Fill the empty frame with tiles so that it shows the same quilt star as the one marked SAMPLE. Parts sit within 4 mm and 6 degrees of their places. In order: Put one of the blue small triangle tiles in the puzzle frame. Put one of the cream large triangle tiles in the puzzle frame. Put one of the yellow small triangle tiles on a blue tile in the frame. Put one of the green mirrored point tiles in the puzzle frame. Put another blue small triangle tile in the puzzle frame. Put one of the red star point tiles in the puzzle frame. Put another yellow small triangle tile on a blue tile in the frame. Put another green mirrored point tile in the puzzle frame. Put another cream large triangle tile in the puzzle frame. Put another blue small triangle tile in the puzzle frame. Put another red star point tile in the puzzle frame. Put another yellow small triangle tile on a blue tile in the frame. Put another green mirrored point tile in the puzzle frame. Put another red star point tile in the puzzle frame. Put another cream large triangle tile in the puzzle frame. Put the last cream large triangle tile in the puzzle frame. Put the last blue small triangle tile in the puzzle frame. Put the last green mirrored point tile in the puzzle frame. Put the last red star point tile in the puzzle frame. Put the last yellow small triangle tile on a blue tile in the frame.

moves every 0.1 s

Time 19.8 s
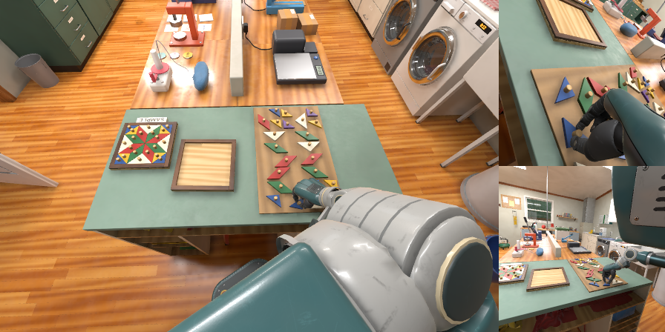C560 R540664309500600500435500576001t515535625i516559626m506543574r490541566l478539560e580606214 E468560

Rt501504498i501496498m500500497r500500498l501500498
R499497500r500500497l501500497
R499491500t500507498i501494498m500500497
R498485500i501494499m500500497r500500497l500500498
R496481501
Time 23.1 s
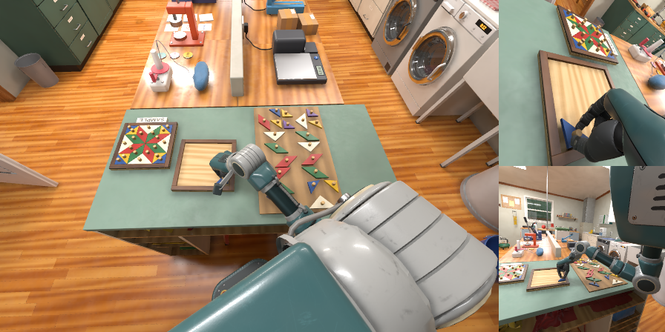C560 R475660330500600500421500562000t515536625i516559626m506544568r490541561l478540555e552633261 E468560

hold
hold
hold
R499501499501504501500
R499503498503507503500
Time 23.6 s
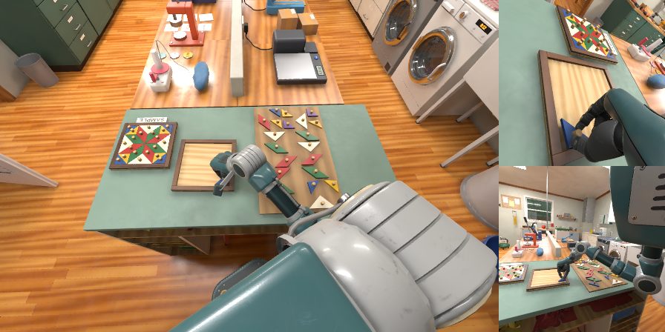C560 R475660330499600500423499564000t515536625i516559626m506544568r490541561l478540555e552633261 E468560

R499504497503506502500
R500505498501503501500e506499498
R500504499
R501504499500500500500
R501502497
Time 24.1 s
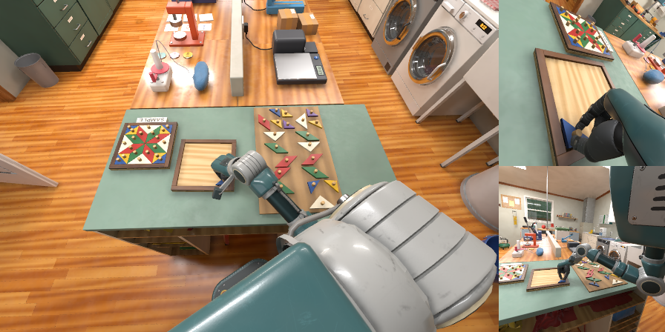C560 R475662329497600502425497567000t515536625i516559626m506544568r490541561l478540555e554633258 E468560

R502501496
hold
R501501497
hold
hold
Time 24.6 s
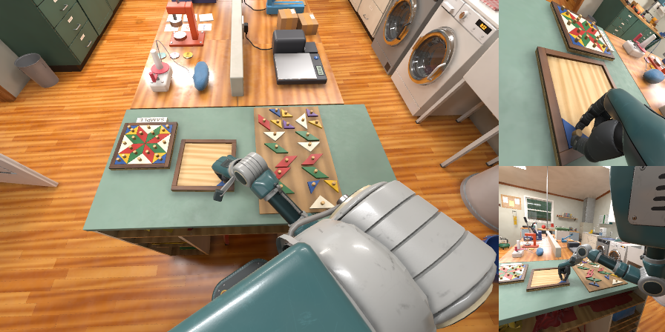C560 R476663328497600502425497566000t515536625i516559626m506544568r490541561l478540555e554633257 E468560

hold
R500500499t501503499i500497499
R500501499t501500500i500499500
Rt500499500i500501500
Rt500498500i500502500
R500499499t500498500i500503500
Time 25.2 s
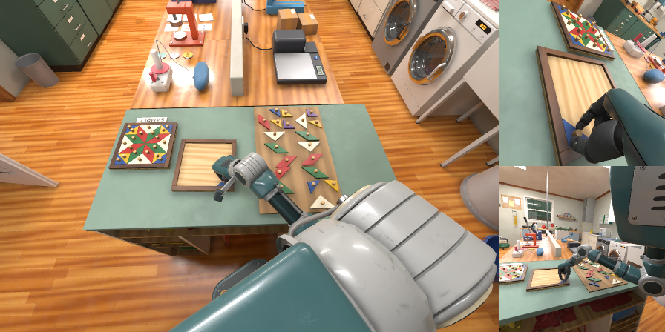C560 R476663329497600502425497566003t515534625i516561626m506544568r490541561l478540555e555633257 E468560

R500497499t500497500i500503500
R499491499t500494500i499505500m500500502r500500502l500500502
R499485500m500499503
R501483501500501500500m500500505
R504485503m500499503r500500502l500500502
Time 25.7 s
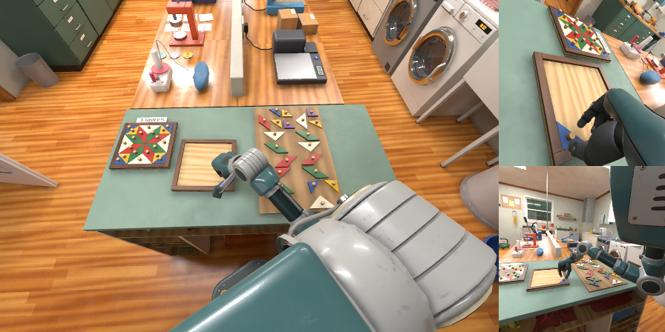C560 R476658329497600502426497567011t515528625i515566626m507543572r490541563l478540557e554633258 E468560

R509490507m500500502r500500502
R514496512m500500502
R522499519500501500500i500499500r500500501l501499501
R528500526500502500500r500499501
R535500532
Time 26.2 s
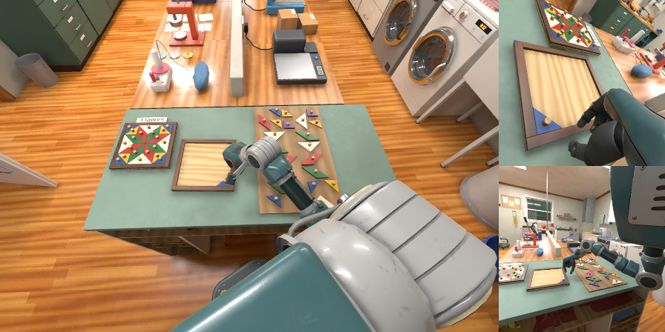C560 R486656339498600502427497568011t515528625i515566626m507543574r490541565l479539559e559631263 E468560

R539499535500502499500i500500499
R542499537500502499500
R542499538500502499500e518489518
R542500538500502500500
R541499537500502500500
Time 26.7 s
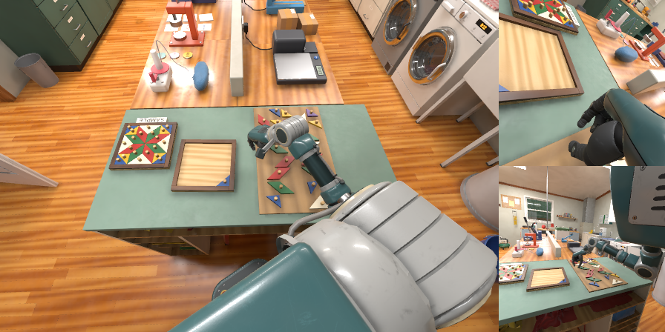C560 R507656358498600501429498571011t515528625i515565625m507543575r490540566l479539559e569625273 E468560

R542499537500502500500
R542499537500502499500
R542499538500503499500
R541499538e506488523
R541500537500502500500e504488523
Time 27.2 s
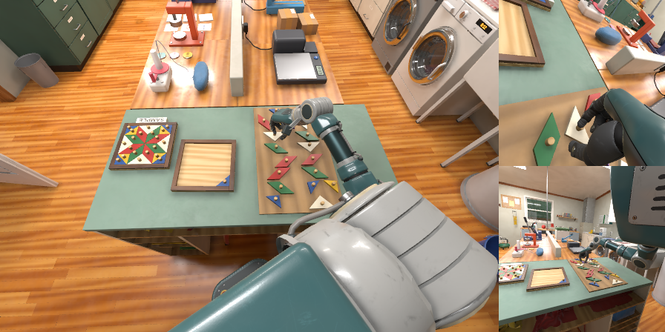C561 R527656377499600500432499573011t515528625i515565625m507543575r490540566l479539559e575619284 E468560

R542499537500502500500e503487525
R542499537500503499500
R541498536
R537499533500502499500
R533499529
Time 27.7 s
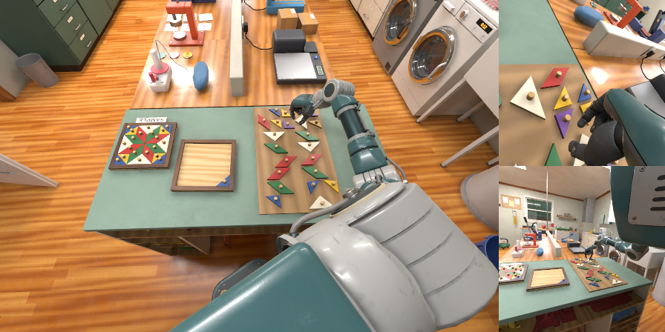C561 R547656396499600499434500575011t515528625i515565625m507543575r490540566l479539559e575611297 E468560

R526500522
R520500516501501499500
R513500510
R507500505
R502500501500501500500
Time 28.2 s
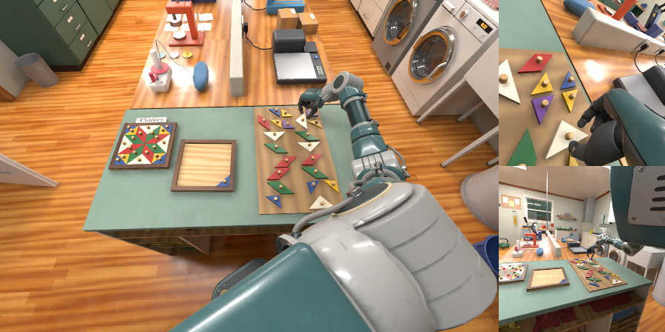C561 R555657403500600500435500576011t515528625i515565625m507543575r490540566l479539559e574606304 E468560

R500500499
hold
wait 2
R499505499
R498510499
R498514499
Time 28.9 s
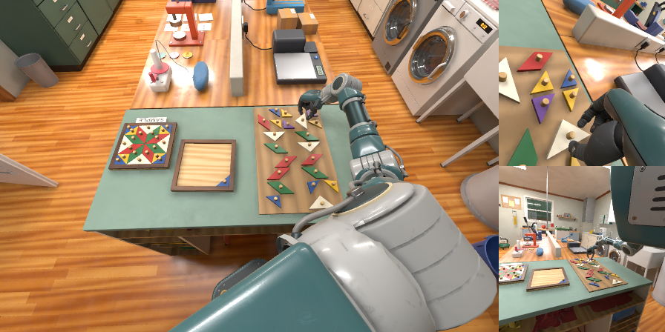C561 R555659403500600500436500576011t515528625i515565625m507543575r490540566l479539559e573607305 E468560

R499512499t500504500i500499500
R499510499t500506500i500496501
R499506499
Rt500506500i500495500
Rt500505500i501493500
